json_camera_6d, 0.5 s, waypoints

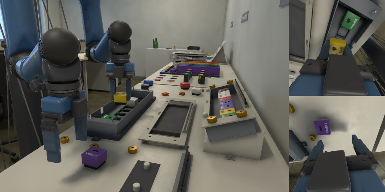R -175 113 511, -1 96 27, -28 26 -92, 94. L -84 1 795, -1 96 28, -100 -3 7, 44. Base. Camera 1118, 2 -96 -27
{"right": {"position": [-0.175, 0.113, 0.511], "rotation": [0.959, 0.090, -0.269, -0.283, 0.255, -0.925], "gripper": 0.094}, "left": {"position": [-0.084, 0.001, 0.795], "rotation": [-0.080, 0.276, -0.958, -0.997, -0.031, 0.074], "gripper": 0.044}, "base": [0.000, 0.000, 0.000]}

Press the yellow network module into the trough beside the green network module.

{"right": {"position": [-0.175, 0.113, 0.511], "rotation": [0.959, 0.090, -0.269, -0.283, 0.255, -0.925], "gripper": 0.094}, "left": {"position": [-0.108, 0.027, 0.780], "rotation": [-0.287, 0.254, -0.924, -0.958, -0.092, 0.272], "gripper": 0.034}, "base": [0.000, 0.000, 0.000]}
